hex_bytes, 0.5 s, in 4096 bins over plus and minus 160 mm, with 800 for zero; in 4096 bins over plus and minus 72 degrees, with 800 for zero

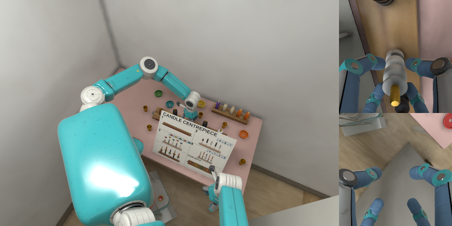R 183 861 149, -1 100 1, 86 1 -50, 51, tips 0 -32 124, 33 0 123, 0 32 123, -32 0 123. L 125 1080 645, 0 100 0, -19 0 98, 38, tips 0 26 123, 26 0 123, 0 -26 123, -25 0 123. Base. Camera 1177, 0 84 54, 100 0 0

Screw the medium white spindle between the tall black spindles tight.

800800800800800800982800800800800800800800800800800800800814804806800800800B1B800800800800800800800800800800800800800800800
